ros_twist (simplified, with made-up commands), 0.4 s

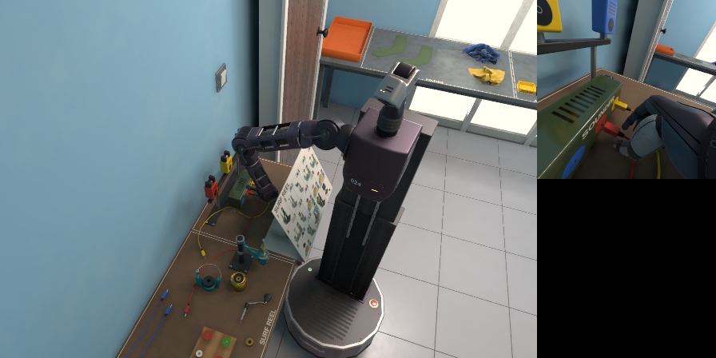R 34 -464 37, 10 -44 -89, -98 -21 -1, 10, tips 12 23 104, 13 55 105, 5 36 63, -8 34 55, -18 33 51. Base. Camera 963 136 1373, -58 -33 -74, -52 85 2

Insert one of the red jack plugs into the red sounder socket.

twist: {linear: {x: -0.002, y: 0.010, z: 0.002}, angular: {x: 0.00, y: 0.00, z: 0.00}}
gripper: {position: 0.008}
thumb: {thumb_x: 0.000, thumb_y: 0.006, thumb_z: 0.000}
index: {index_x: 0.002, index_y: -0.007, index_z: 0.000}
middle: {middle_x: 0.000, middle_y: 0.000, middle_z: 0.000}
ring: {ring_x: 0.000, ring_y: 0.000, ring_z: 0.000}
little: {little_x: 0.000, little_y: 0.000, little_z: 0.000}
cmd_vel: {linear: {x: 0.000, y: 0.000}, angular: {z: 0.000}}
